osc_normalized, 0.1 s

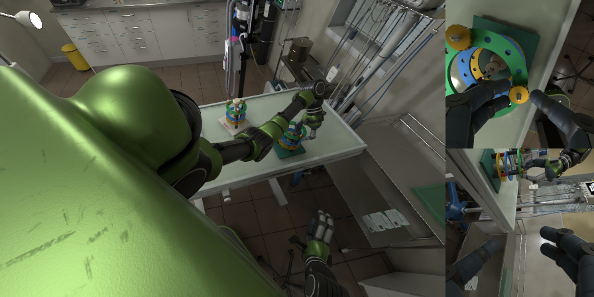R 408 -72 198, 90 40 -17, 16 7 99, 49, tips 0 -34 145, 12 33 146, -12 33 146. L 701 206 169, 0 0 -100, -21 -98 0, 24, tips 0 21 145, 12 -20 146, -12 -19 147. Base. Head 52 57. Camera 77 56 812, 34 43 -84, 79 -62 0

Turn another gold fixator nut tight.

[0.000, 0.000, 0.000, 0.000, 0.000, 0.000, 0.22, 0.000, 0.000, 0.000, 0.000, 0.000, 0.000, 0.000, 0.000, 0.000, 0.000, 0.000, 0.000, 0.000, 0.000, 0.000, 0.49, 0.000, 0.000, 0.000, 0.000, 0.000, 0.000, 0.000, 0.006, 0.000, 0.000, 0.000, 0.000, 0.000, 0.000]
